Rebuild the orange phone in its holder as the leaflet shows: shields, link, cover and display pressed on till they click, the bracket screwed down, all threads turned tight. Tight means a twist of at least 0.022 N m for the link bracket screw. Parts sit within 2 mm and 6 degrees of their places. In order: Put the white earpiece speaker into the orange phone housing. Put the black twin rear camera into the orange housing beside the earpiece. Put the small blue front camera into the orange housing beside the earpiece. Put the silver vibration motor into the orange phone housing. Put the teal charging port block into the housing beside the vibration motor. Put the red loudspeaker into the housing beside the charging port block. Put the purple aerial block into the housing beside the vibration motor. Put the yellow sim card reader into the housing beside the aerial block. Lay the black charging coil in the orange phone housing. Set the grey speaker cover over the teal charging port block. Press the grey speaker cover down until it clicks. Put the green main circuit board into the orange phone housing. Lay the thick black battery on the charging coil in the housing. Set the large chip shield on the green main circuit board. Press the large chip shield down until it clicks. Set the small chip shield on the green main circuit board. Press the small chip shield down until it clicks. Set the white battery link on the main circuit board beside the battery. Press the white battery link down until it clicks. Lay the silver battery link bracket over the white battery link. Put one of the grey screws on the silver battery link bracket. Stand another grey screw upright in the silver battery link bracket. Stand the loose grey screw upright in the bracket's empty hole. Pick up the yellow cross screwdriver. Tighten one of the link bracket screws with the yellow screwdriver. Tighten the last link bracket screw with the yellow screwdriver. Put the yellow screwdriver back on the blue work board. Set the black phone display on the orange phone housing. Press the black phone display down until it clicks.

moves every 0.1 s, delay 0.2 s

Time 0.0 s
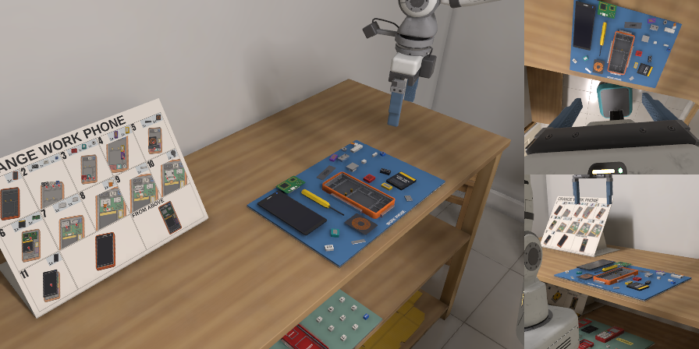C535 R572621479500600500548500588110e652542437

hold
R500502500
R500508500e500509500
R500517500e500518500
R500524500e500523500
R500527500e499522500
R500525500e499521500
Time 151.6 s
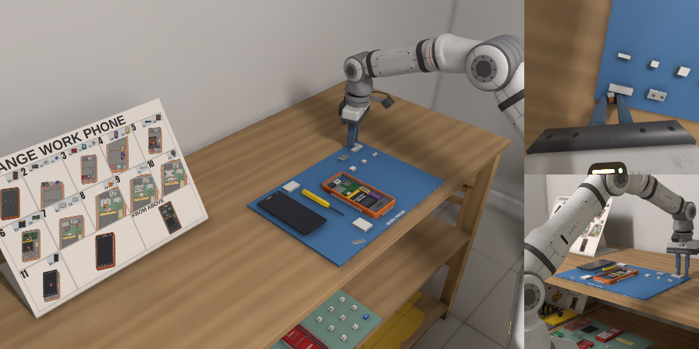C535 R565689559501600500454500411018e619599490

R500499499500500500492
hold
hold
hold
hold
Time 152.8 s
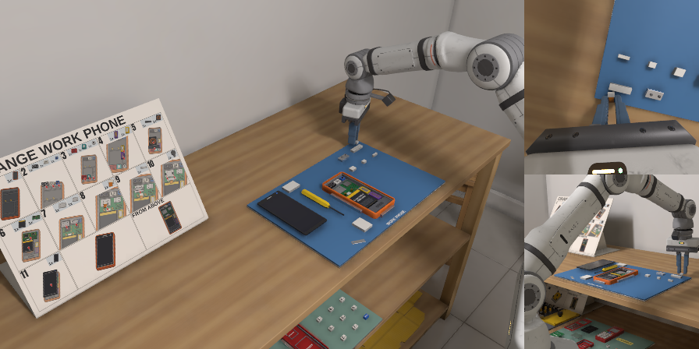C535 R565686558501600500459500409012e620597488

R496495473500463500500
R496498470499460500500
R496500469499459500500
R495500469500459500500
R495499469500460500500
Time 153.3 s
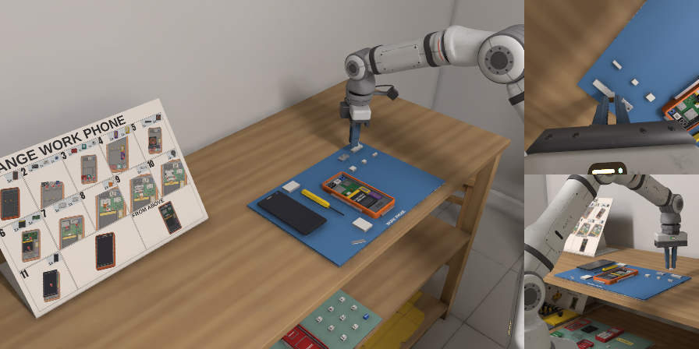C535 R563683544500600500519500402012e621589479

R496499470500460500500
R496500470499459500500
R496499469499459500500
R495500470500459500500
R495499470500459500500
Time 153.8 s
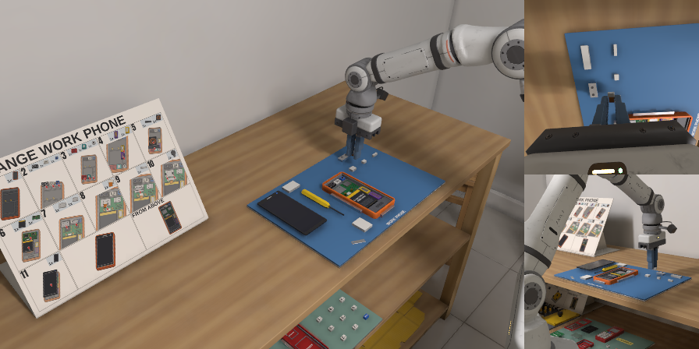C535 R561683528500600500581500442012e622583470

R496500469500459500500
R496499469500459500500
R496499469499459500500
R495500470499460500500
R496501472500462500500
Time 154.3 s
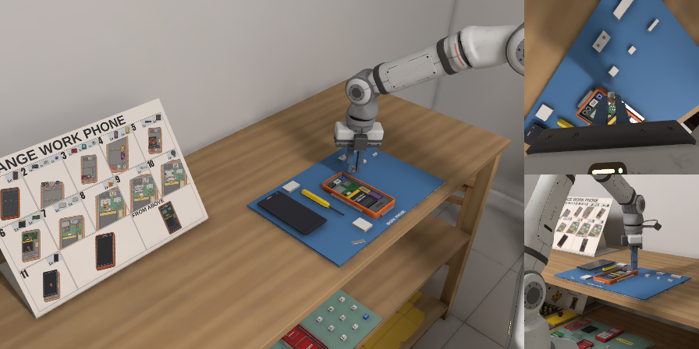C535 R558682512500600500599500514012e624578462

R496502475500466500500
R498505482500475500500
R499507489500485500500
R499507495500493500500
R499506498
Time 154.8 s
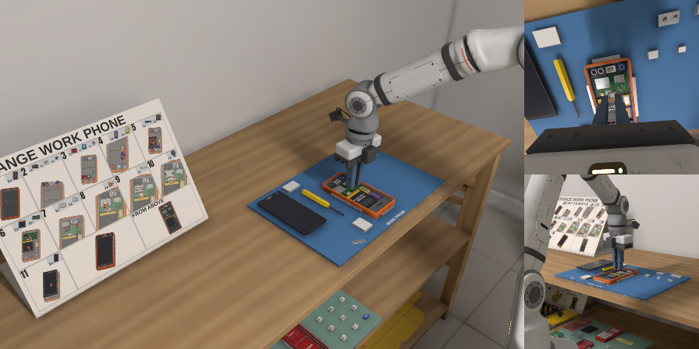C535 R556684499499600500574500567012e624577457

hold
hold
R501500500
hold
hold
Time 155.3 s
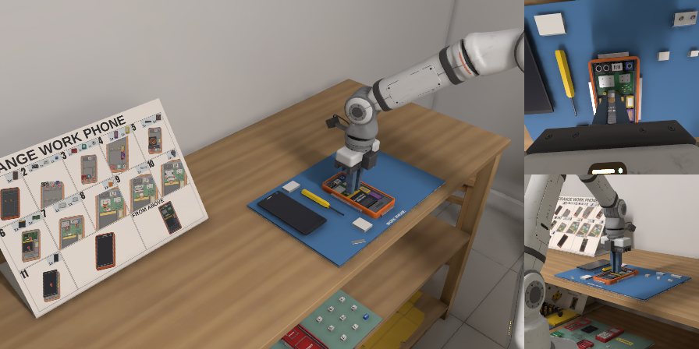C535 R556686498500600500572500570012e623577457

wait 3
R500502500
R500504500
R500505500
R500503500
R500502500
hold
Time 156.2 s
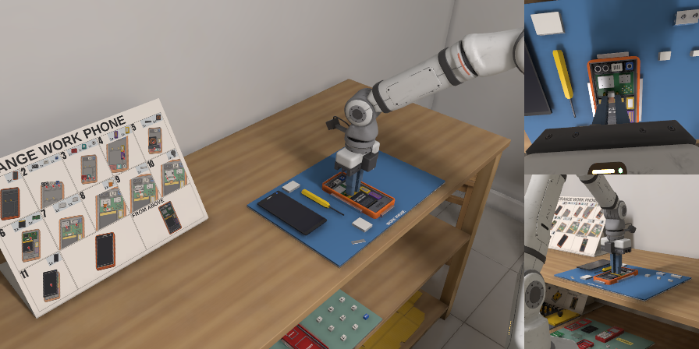C535 R556688498499600500572501570012e622578457

hold
R500500499500500500503
hold
hold
R500499500
R500498500
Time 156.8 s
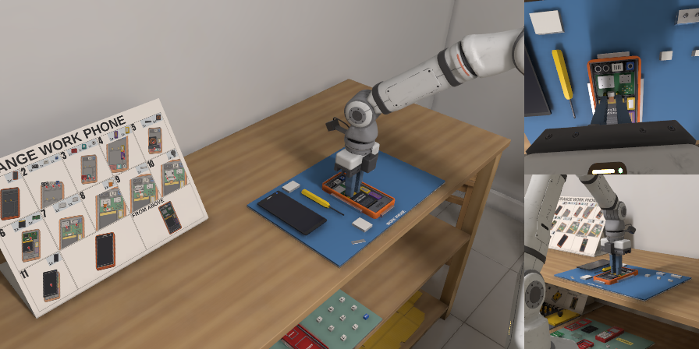C535 R556688498499600500572500570015e622578457

R500496500
R500495500
R500494500
R500495500
hold
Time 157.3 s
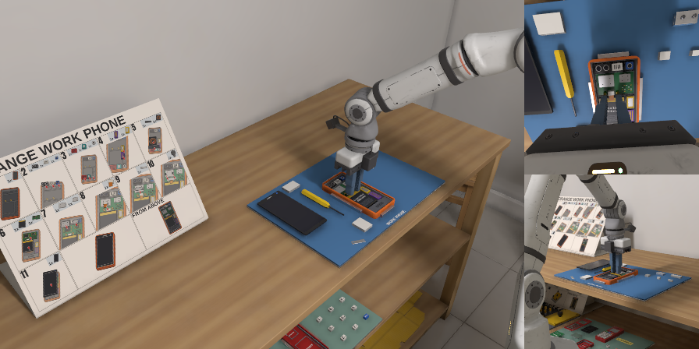C535 R556686498499600500572500570015e623577457

hold
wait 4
R501501504
R501502508
R501503510
R501503509500500499500
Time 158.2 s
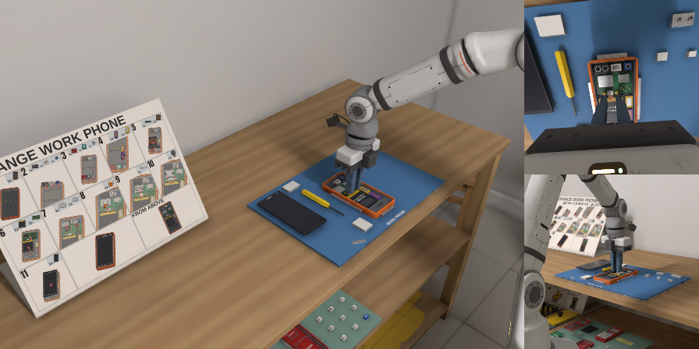C535 R556686499499600500572500570015e623577457

R501503506
R500503502
R500504500
R501504499
hold
